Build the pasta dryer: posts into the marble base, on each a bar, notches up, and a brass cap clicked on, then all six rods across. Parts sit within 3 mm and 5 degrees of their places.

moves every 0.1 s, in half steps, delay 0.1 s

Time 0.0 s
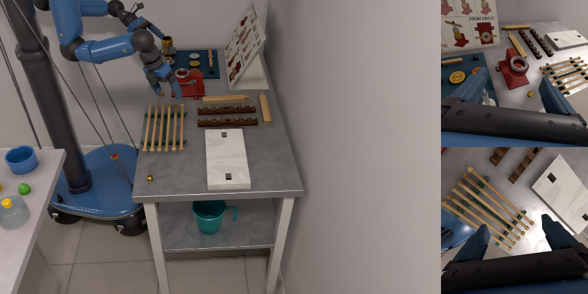C543 R459701537529595506580479443094e371667563 L436697637578551464458500409094e310660664

hold
B501499497
B502497489
B504495477
B506492466
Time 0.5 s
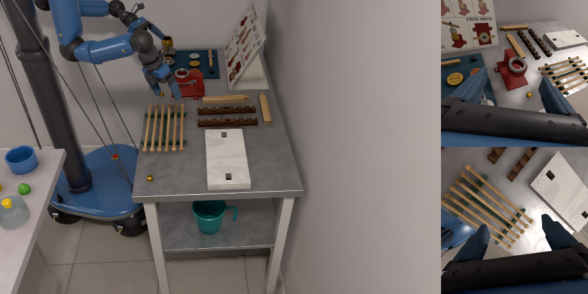C543 R458701534530595505578479441094e371667562 L437697635577551462456499410094e312660664

B509489456
B510486447
B511485439
B512483432
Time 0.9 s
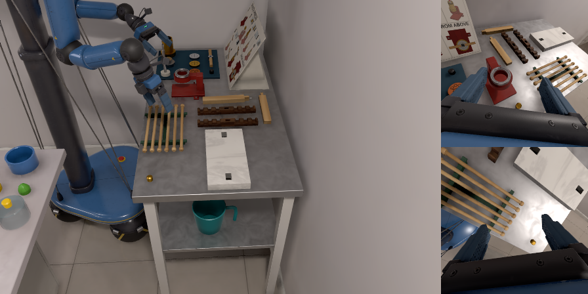C543 R452701515530595501569479431094e370667556 L446697618571551451444499417094e324660664

B513482427
B513481424
B513481423
B513481423
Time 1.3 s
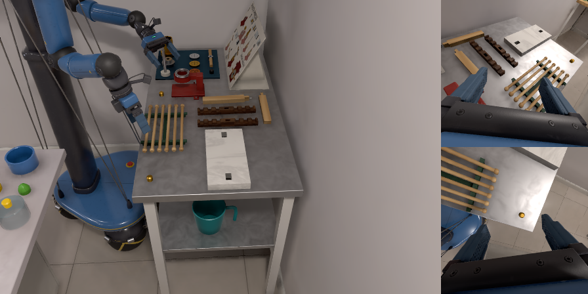C543 R437701486529595494552479417094e366667545 L454697588558551437427499432094e345660661

B513481425
B513482429
B512484434
B511486441
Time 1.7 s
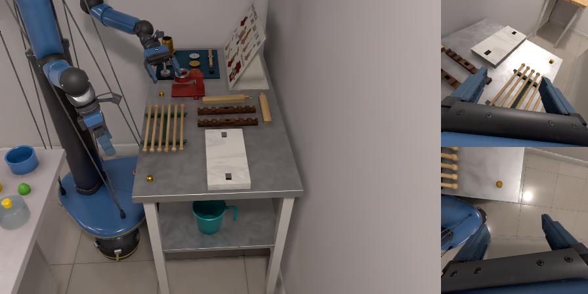C543 R416701462527595488532479408094e360667536 L456698557543551425413499450094e366660653

B509488449
B507490458
B506492468
B504495479
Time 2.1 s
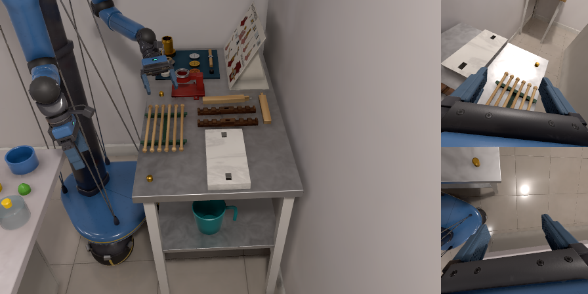C543 R400701449525595484518479404094e354667530 L453698538531551420407500463094e379660645

B502498491
hold
hold
hold
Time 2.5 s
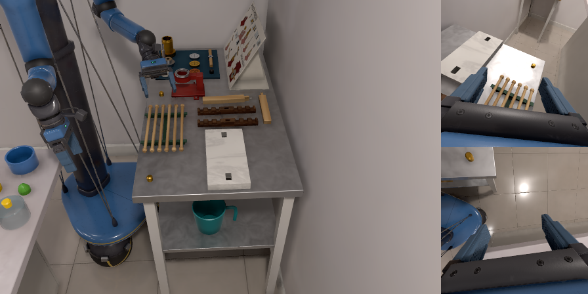C543 R397701447525595483515479403094e353667529 L452697535529551419406500466094e382660642

hold
hold
hold
E512499
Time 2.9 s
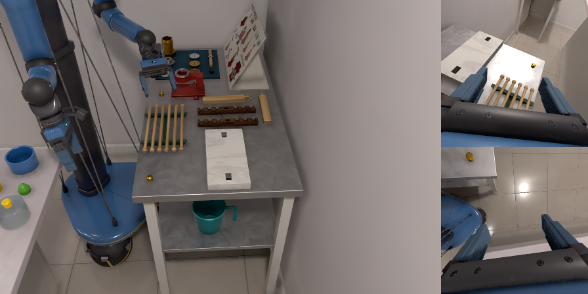C543 R397701448525595483515479403094e353667529 L452697535529551419406500466094e382660642

E538498
E571497
E603496
E626495
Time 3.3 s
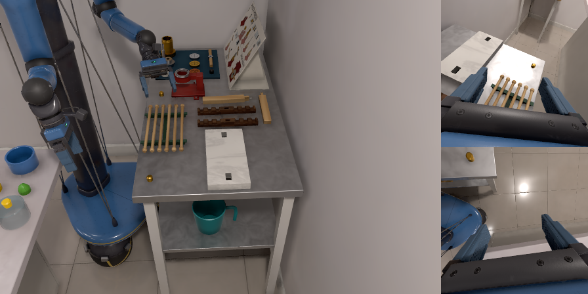C543 R397701448525595483515479403094e353667529 L452697535529551419406499466094e382660642

E638494
E636494
E620494
E593496
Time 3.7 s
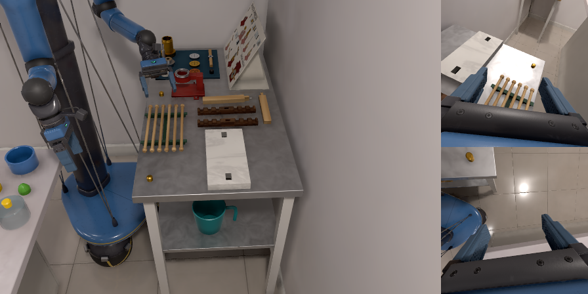C543 R397701448525595483515479403094e353667529 L452697535529551419406500466094e382660642

E557497
hold
hold
hold
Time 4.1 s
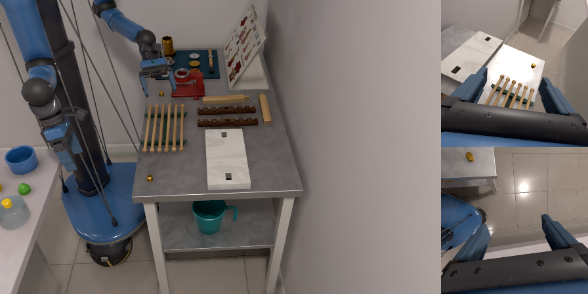C543 R397701448525595483515479403094e353667529 L452697535529551419406499466094e382660642

hold
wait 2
L507504507504506498460
L516510514509514495460
L523514519513522494460
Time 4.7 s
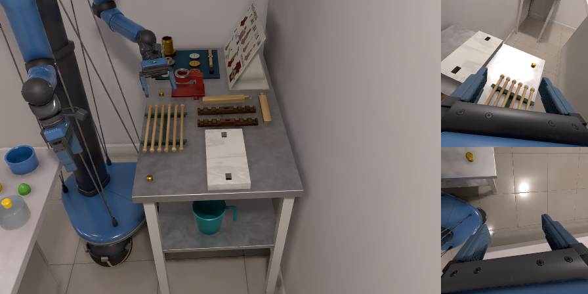C543 R397701448525595483515479403094e353667529 L452698535528551419405501467094e382660641

L529516523517528492464
L533516526517530492500
L534518530517532492500
L536520532517532492500
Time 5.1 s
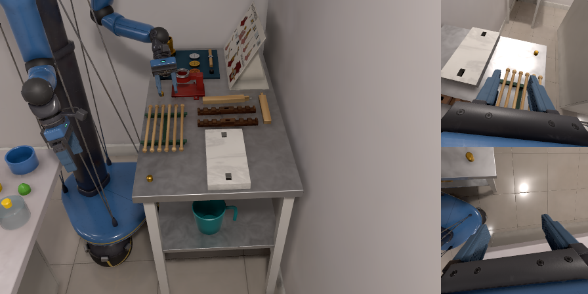C543 R397701448525595483515479403094e353667529 L458701540516559421401509487048e382663631

L538520534517530490500
L539520536517530490500
L541520535517532492500
L545520537517532492500
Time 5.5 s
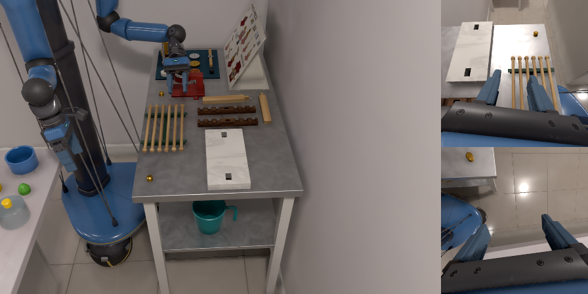C543 R397701448525595483515479403094e353667529 L467706548502568427402516512048e391666621

L547522539515532492500
L549524540515532492500
L549524542515532492500
L550524544513534492500
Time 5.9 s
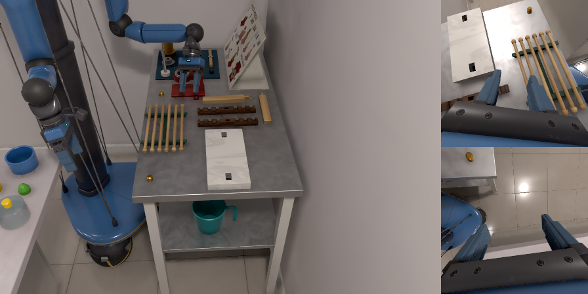C543 R397701448525595483515479403094e353667529 L477710556490576436409519537048e406668615

L552524546513534492500
L550524546513532492500
L546524547515532492500
L546524547515532490500
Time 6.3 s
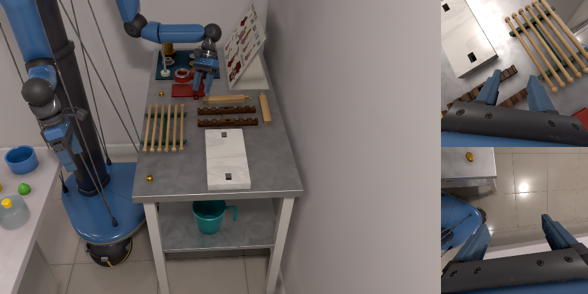C543 R397701448525595483515479403094e353667529 L488716566479583448423519561048e422666612

L544524547515532490500
L542524549515532492500
L540524549515534492500
L540524547513534490500
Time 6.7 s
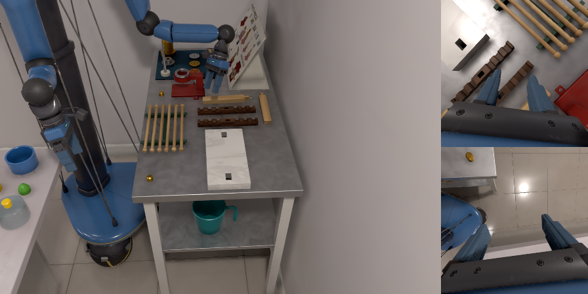C543 R397701448525595483515479403094e353667529 L498721577473589463442516580048e434663611

L540524547515532490500
L540522549515532490500
L540522549515532490500
L538522550515530492500
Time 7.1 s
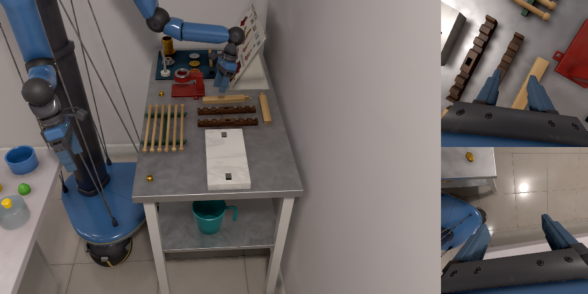C543 R397701448525595483515479403094e353667529 L507727588472594480465510593048e445659610

L534522546515528492500
L527518537511524493500
L519512526507518495500
L512504515
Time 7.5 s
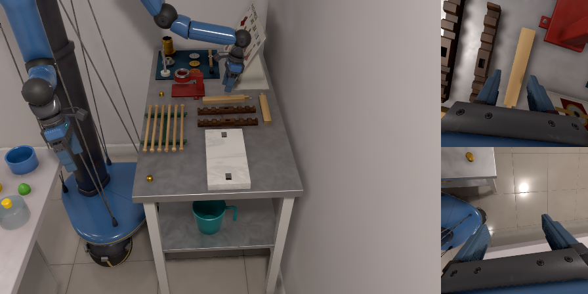C543 R397701448525595483515479403094e353667529 L514732597475597495486502599048e452655610

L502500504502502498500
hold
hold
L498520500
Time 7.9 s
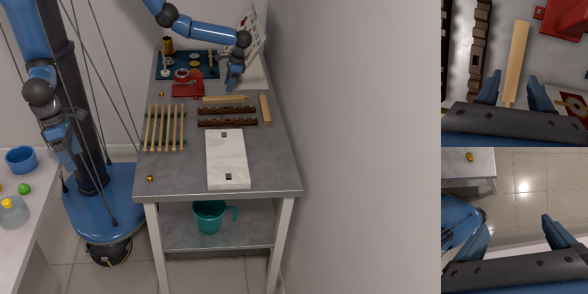C543 R397701448525595483515479403094e353667529 L515732599476597497490500599048e453655610

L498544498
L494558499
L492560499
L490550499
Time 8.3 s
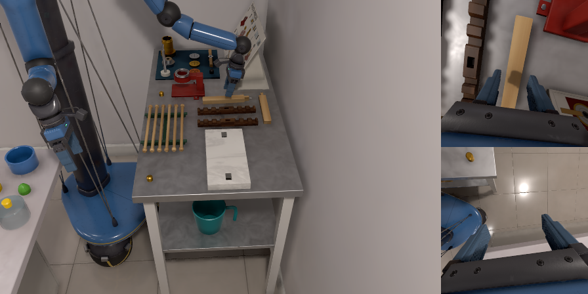C543 R397701448525595483515479403094e353667529 L515740599476597498490500599048e455653609

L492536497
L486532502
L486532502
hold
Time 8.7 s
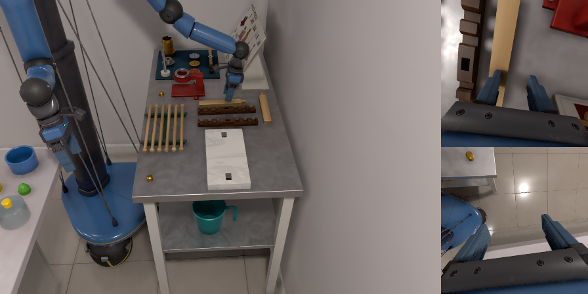C543 R395701448525595483515479403094e353667529 L515745598478598496489502599048e458651609

hold
L486508502
L486484500
L493460491
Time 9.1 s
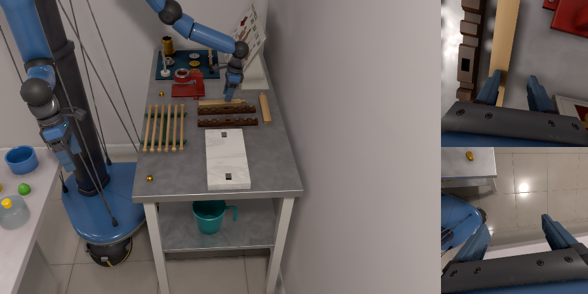C543 R396701448525595483515479403094e353667529 L513745598477597495489503599048e456653609

L493442479
L488452465
L487470461
L491486475
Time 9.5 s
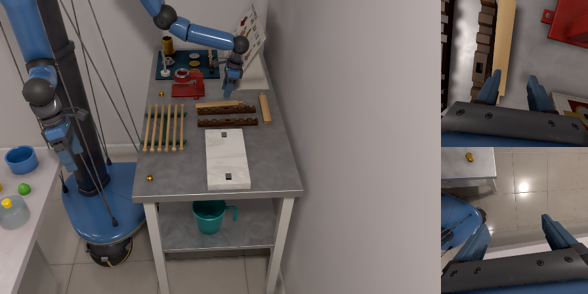C543 R397701448525595483515479403094e353667528 L512736594476597497489500599048e450656608

L499496492
hold
L502500500500502500500
L500500500
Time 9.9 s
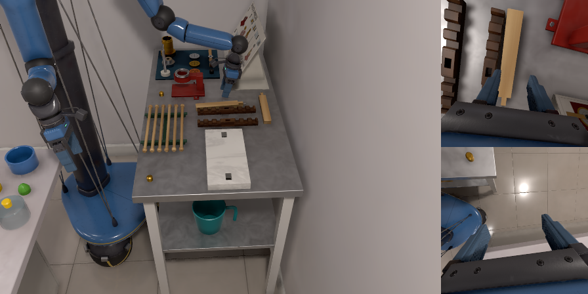C543 R397701448525595483515479403094e353667529 L511734591476597498489500599048e449656607

L500502500500500500492
L512510499499498494500
L526518495501498488500
L532524494502496486500
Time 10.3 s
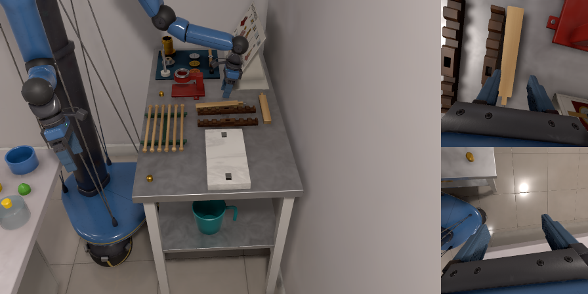C543 R397701448525595483515479403094e353667529 L512735590478597498490500599048e450656607

L534526496502496486500
L532524496502496486500
L526520495501498488500
L514512496499498492500
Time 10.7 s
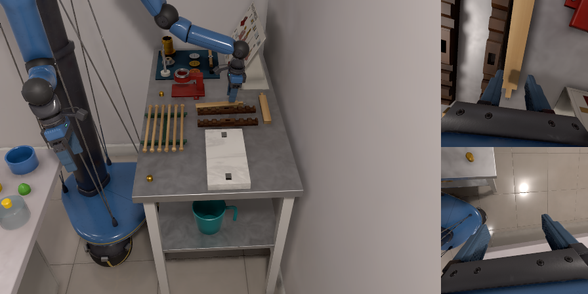C543 R397701448525595483515479403094e353667529 L519741589488599499487500599040e453654605

L506502499
hold
hold
L498510500
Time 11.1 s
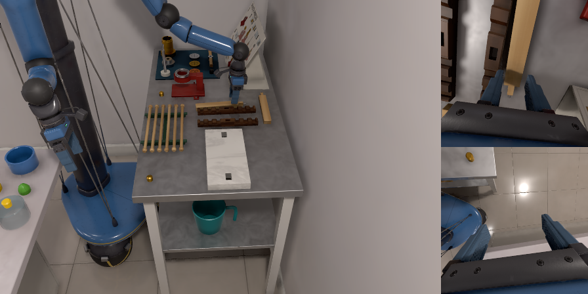C543 R397701448525595483515479403094e353667529 L521742589491600498486501599040e454654605

L498518500
L498520500502500500500
L498520500
L498522500
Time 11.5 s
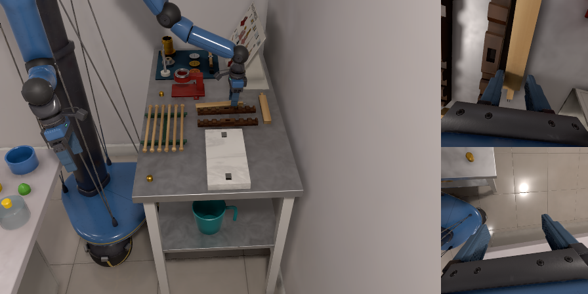C543 R397701448525595483515479403094e353667529 L521746589491600499486500599040e455653605

L498520500
hold
L500502500
L500500500
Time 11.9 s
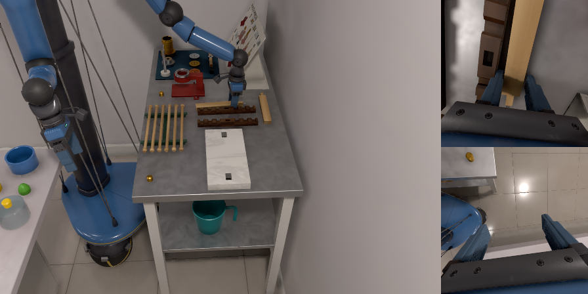C543 R397701448525595483515479403094e353667529 L521749589491600499486500599040e458651604

hold
L500500500500500500460
hold
hold
hold
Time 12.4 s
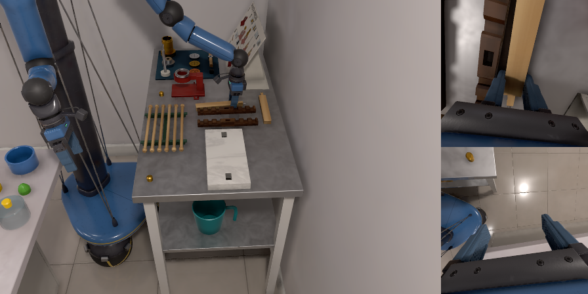C543 R397701448525595483515479403094e353667529 L521749589491600499486500599031e458651604

L500494500
L500474498
L499450494500500498500
L504430479503502488500
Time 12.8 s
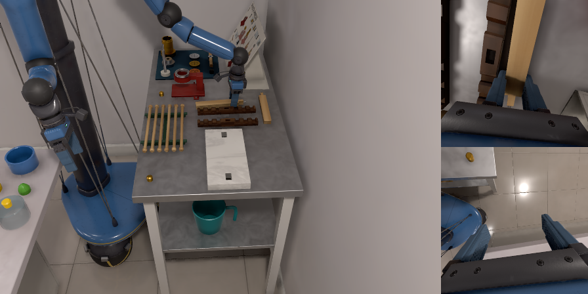C543 R397701448525595483515479403094e353667529 L521745589492600499486500599031e456652604

L510416463505502475500
L508416451504502469500
L505422443504502465500
L501430443504502463500
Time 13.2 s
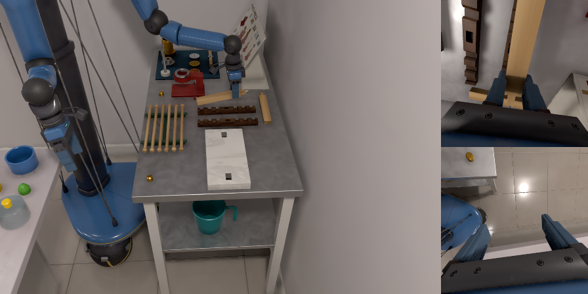C543 R397701448525595483515479403094e353667529 L523728580511599502487500599031e442659604

L499434446504502463500
L493440446504502465500
L491446447504502463500
L488450449504504463500
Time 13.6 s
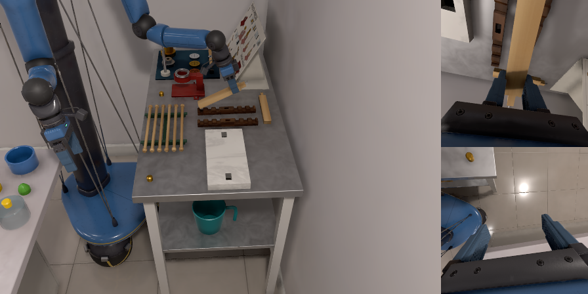C543 R397701448525595483515479403094e353667529 L522714568538592505489500599031e430664603

L484452452502504464500
L482456452502502464500
L482460452502502464500
L482462452502502464500
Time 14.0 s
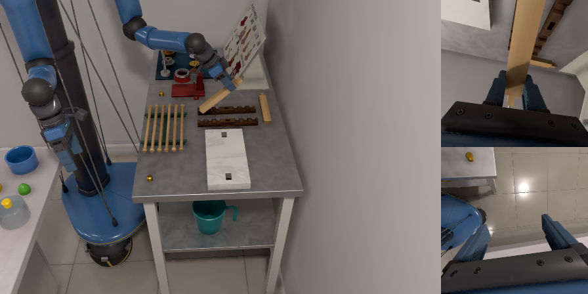C543 R397701448525595483515479403094e353667529 L518704557562578505491501600031e421666604

L480466454504502465500
L482470454504500465500
L483476456502500464500
L484480456502502464500
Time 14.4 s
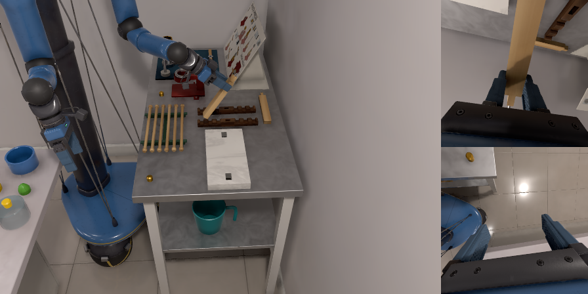C543 R397701448525595483515479403094e353667529 L514697547581558507491501600031e416667604

L485484458504502463500
L487488457504502463500
L487494457504502465500
L487498459504502465500
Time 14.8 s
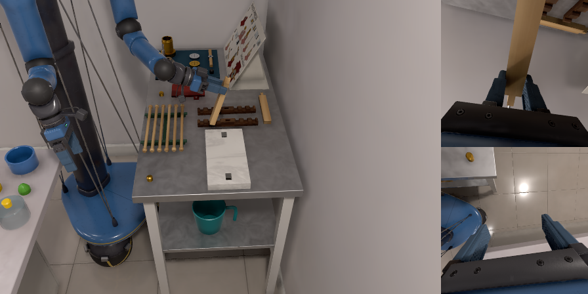C543 R397701448525595483515479403094e353667529 L511694537594533506493501600031e414666602

L489502463502502468500
L492504471501502474500
L496504480502502482500
L497502490501500490500
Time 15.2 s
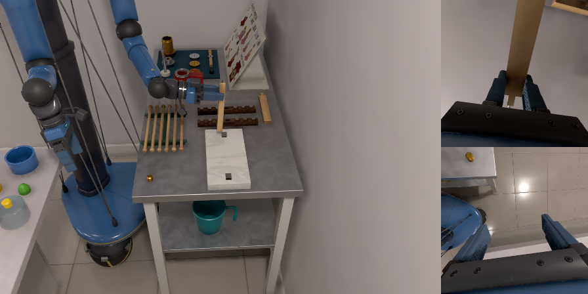C543 R397701448525595483515479403094e353667529 L509695530599512505494500600031e416665596

hold
L498498502500500500500
hold
hold
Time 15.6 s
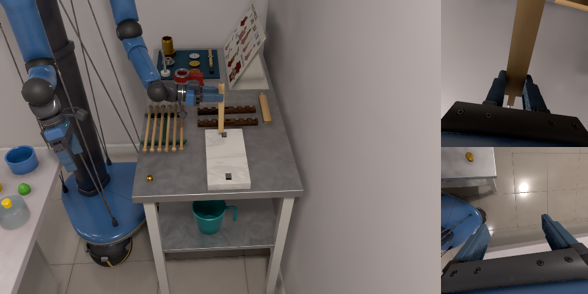C543 R397701448525595483515479403094e353667529 L509695529599509505495500600031e417665594

L512510501
L520518502502500500500
L518522502
L510522499
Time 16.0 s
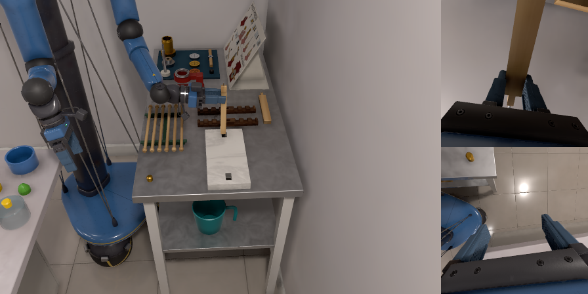C543 R397701448525595483515479403094e353667529 L511697530599509506494499600031e418664593

L502520500
L500516500
L500516500
L500522500
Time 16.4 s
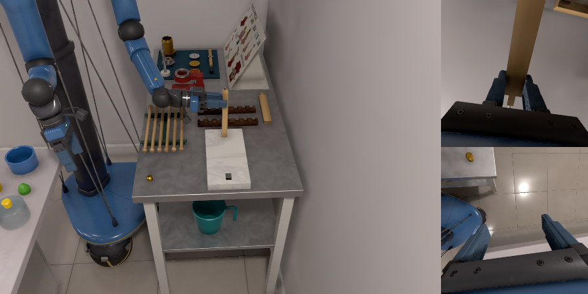C543 R397701448525595483515479403094e353667529 L512702529599509506495499600031e419663590

L500526500
L500526500
L500516500
hold
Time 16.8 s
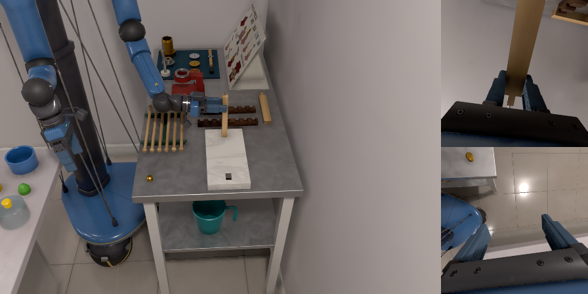C543 R397701448525595483515479403094e353667529 L512707529599508506494499600031e421662587

hold
hold
L500504500500500502517
L498504502500500500500
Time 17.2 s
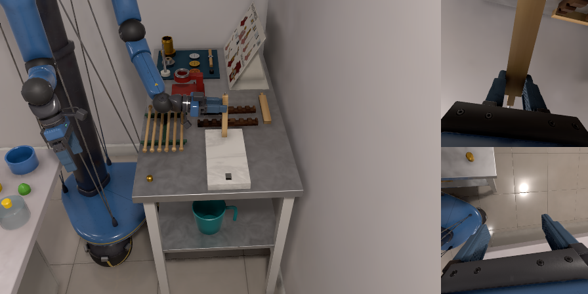C543 R397701448525595483515479403094e353667529 L512707529599508506494499600031e421662587

hold
hold
hold
hold
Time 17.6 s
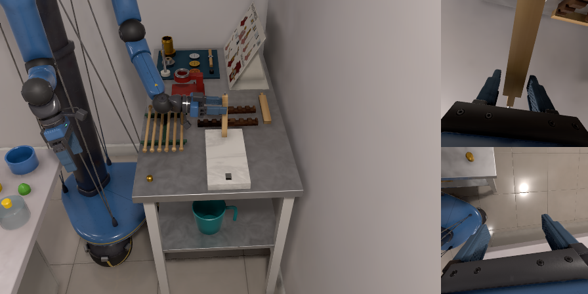C543 R397701448525595483515479403094e353667529 L512707529600508506494499600048e421662587

L496500500
L476496499
L452490500498498502500
L443484509493496507500
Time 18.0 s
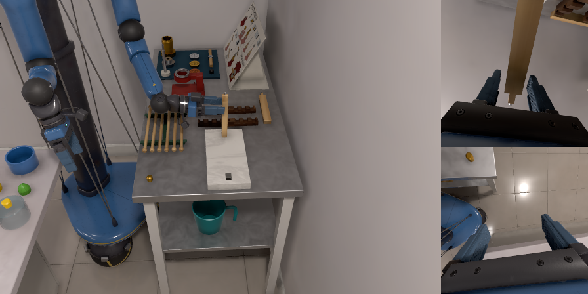C543 R397701448525595483515479403094e353667529 L509707529599509506494499600048e420662588

L444478521487492512500
L462476533480488517500
L481478541476486521500
L491478543475486523500
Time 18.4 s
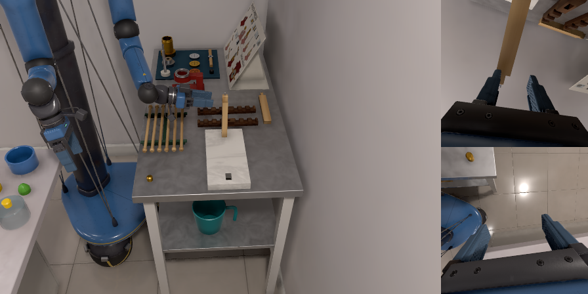C543 R396701448525595483515479403094e353667529 L498702535597520511487510599048e413666597

L497478543475484523500
L503480540474484521500
L509480537474484521500
L515478537475484523500
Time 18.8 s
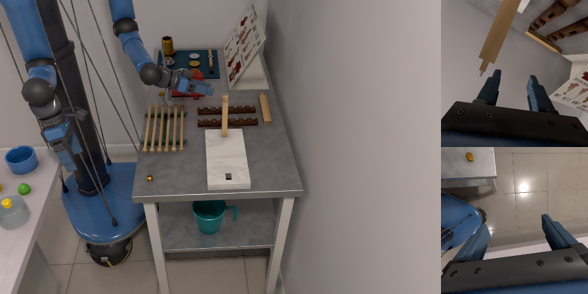C543 R397701448525595483515479403094e353667529 L498698544591539516473526593048e411667606

L519478536475484523500
L524480533475484523500
L530480531475484523500
L536478530475482523500
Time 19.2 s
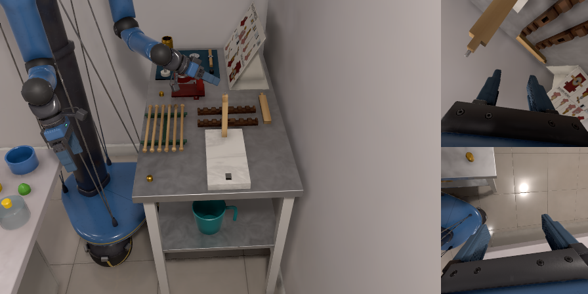C543 R397701448525595483515479403094e353667529 L503693551580558516457537582048e411667608

L540480527475482523500
L543480525475484523500
L547480524477484523500
L551478524477484523500
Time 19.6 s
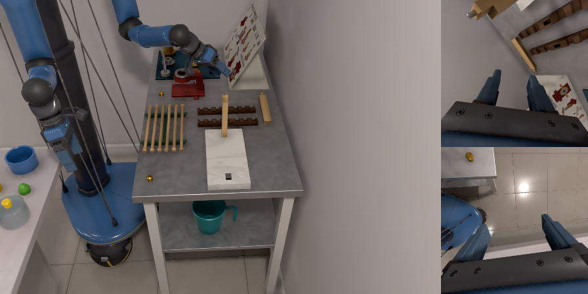C543 R397701448525595483515479403094e353667529 L512689557566574512440542568048e417667604

L553480524475484523500
L553480524475484523500
L551478524475484523500
L549478524475484523500
